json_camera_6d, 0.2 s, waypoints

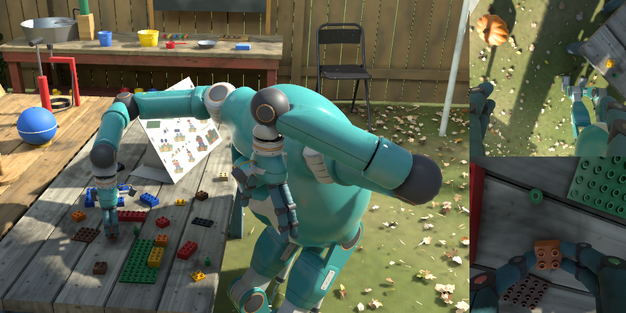R -364 214 1529, 0 92 39, 28 38 -88, 25, tips 0 -21 145, 12 22 146, -12 22 146. L 63 121 1052, 0 90 43, -56 -36 74, 126, tips 0 75 145, 12 -74 147, -12 -74 147. Base. Camera 887, 0 -90 -43
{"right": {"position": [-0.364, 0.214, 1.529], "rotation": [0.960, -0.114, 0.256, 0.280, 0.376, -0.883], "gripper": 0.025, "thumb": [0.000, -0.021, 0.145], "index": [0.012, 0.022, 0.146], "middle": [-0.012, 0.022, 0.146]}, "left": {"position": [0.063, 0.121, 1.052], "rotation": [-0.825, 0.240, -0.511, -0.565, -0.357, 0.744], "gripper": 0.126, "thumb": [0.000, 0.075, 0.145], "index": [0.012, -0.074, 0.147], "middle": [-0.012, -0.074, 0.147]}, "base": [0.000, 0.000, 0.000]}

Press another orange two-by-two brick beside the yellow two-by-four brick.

{"right": {"position": [-0.347, 0.210, 1.501], "rotation": [0.971, -0.096, 0.218, 0.238, 0.381, -0.893], "gripper": 0.011, "thumb": [0.000, 0.004, 0.133], "index": [0.012, 0.001, 0.139], "middle": [-0.012, 0.001, 0.138]}, "left": {"position": [0.063, 0.121, 1.052], "rotation": [-0.825, 0.241, -0.511, -0.565, -0.357, 0.744], "gripper": 0.126, "thumb": [0.000, 0.075, 0.145], "index": [0.012, -0.074, 0.147], "middle": [-0.012, -0.074, 0.147]}, "base": [0.000, 0.000, 0.000]}
